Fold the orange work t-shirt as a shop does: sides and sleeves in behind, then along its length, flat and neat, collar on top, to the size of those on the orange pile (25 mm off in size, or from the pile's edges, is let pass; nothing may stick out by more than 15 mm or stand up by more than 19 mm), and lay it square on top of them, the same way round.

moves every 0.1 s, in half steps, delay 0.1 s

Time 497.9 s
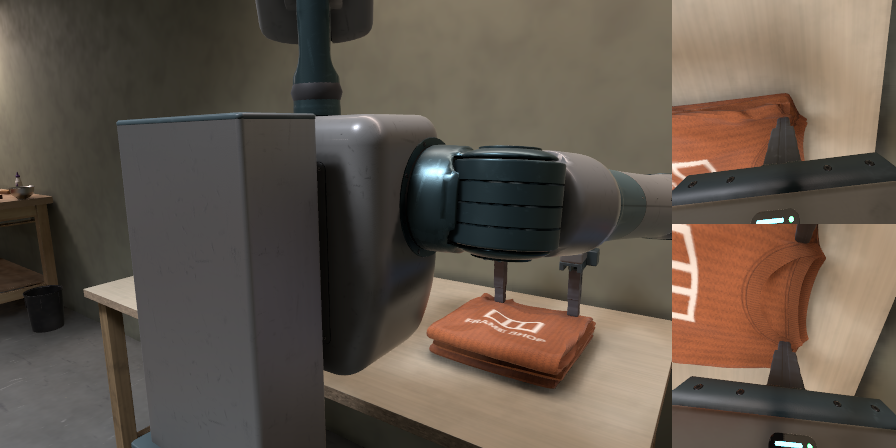C511 R642614529503600504560495580000e630533442 L607614556503600504560495580000e525524530

R502502503 L501504504
R504502507502500499500 L502504506
R505502508 L502504506501500497500
R505502508502500496500 L502504506502500496500
R505502508 L502504506
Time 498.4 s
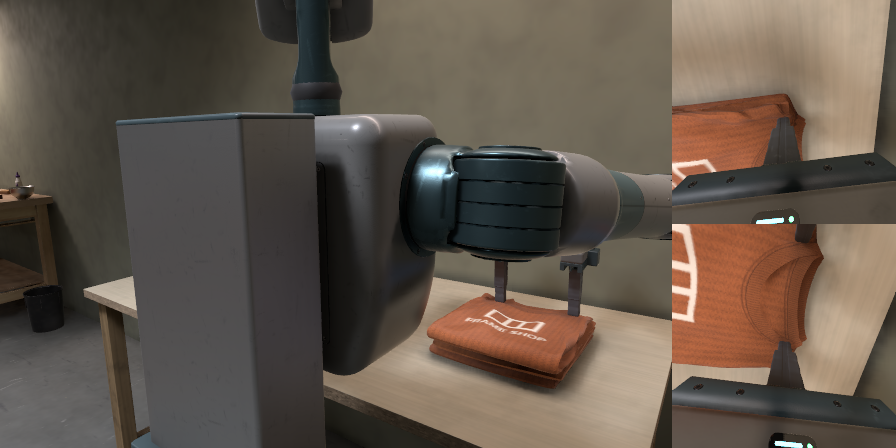C511 R643614530503600505560495580000e629533443 L608614556503600504560495580000e526524530

hold
hold
hold
hold
R501502504502500499500 L501504502502500499500
R504502507 L502504503
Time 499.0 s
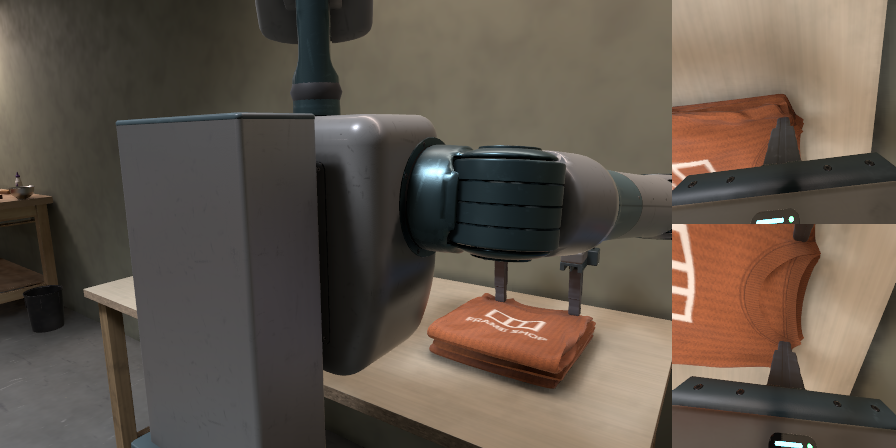C511 R644614531504600505560493580000e629533444 L608614557504600505560494580000e526524529

R505502508 L503504505
R504500507502500499500 L502502506502500499500
R502494506 L501496504
R499486503 L499488503
R498476501 L498478501
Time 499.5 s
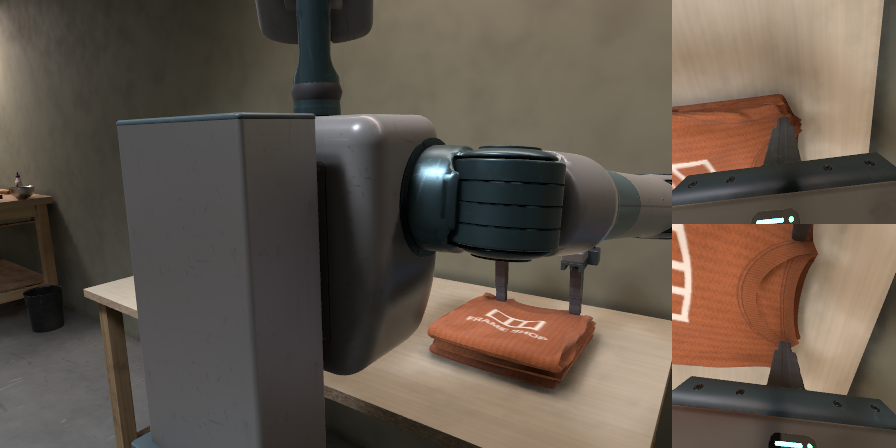C511 R645613532505600506560493580000e628533445 L609613558504600505560493580000e527524529

R499466498 L496466498e506480498
R497454495 L495454496
R495444492 L493446493
R490432485 L487434487
R482424476498500501500 L479424478498500501500
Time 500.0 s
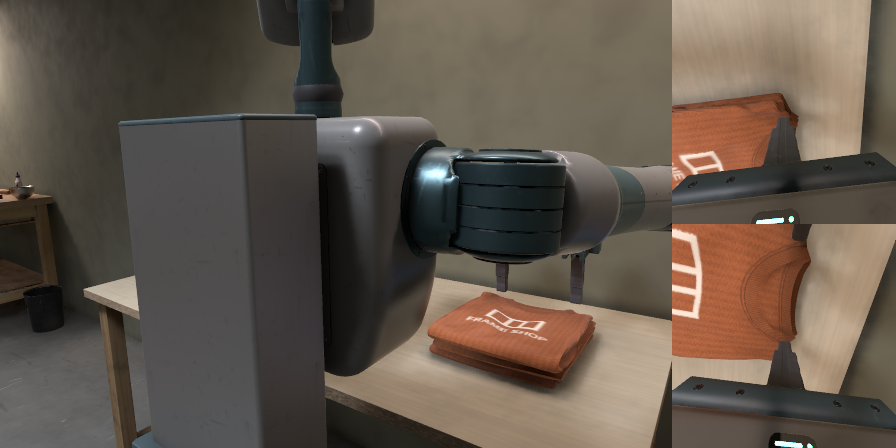C511 R644604531505600506560492580000e631528442 L608605557505600506560493580000e525517531

R477418465497500502500 L470416472497500502500
R471418455495500503500 L464416464e473438520
R466422448495500503500 L457422459495500503500e467436519
R462428441495500503500 L451428451
R455434434496500505500 L444436443495500503500
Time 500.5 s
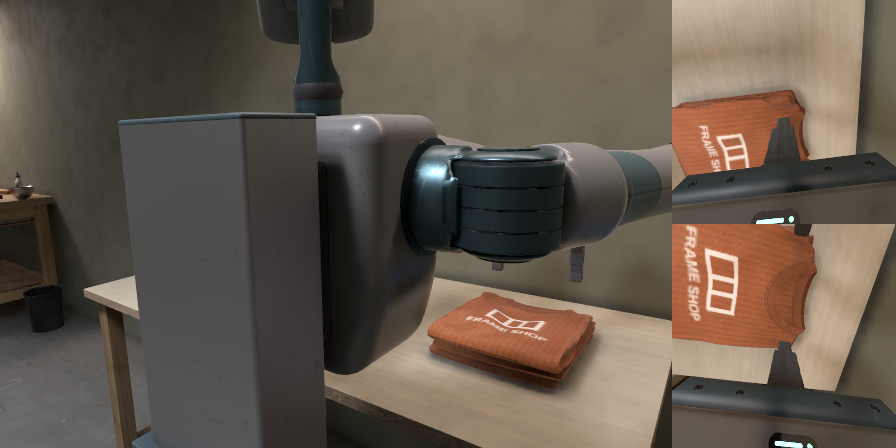C511 R639588522504600504560495580000e637518434 L601588550503600504560495580000e516502536

R448440427496500505500 L437440436495500503500
R443444423496500505500 L433444429495500503500
R439450418495500503500 L430450426496500505500e452448514
R439456418495500503500 L430456426496500505500e457452511
R443464423495500503500 L434464431496500505500e462458508
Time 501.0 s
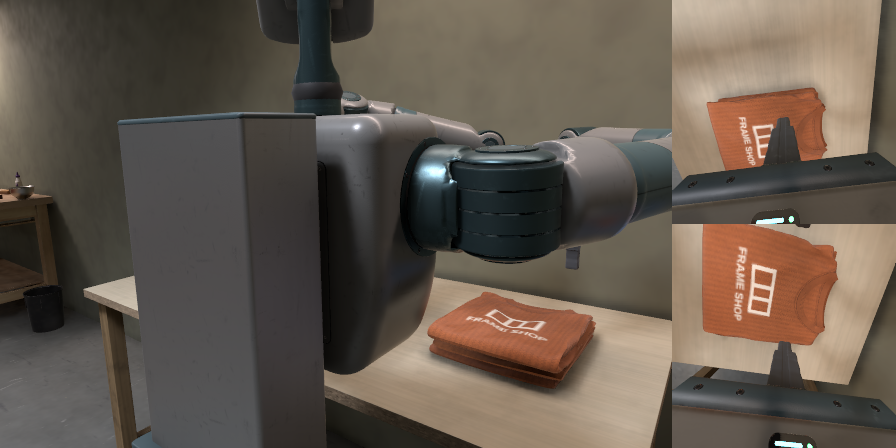C511 R628576506502600502560497580000e643512421 L588577536501600502560497580000e504489541

R460476445 L454476451495500503500
L474488474
hold
hold
hold
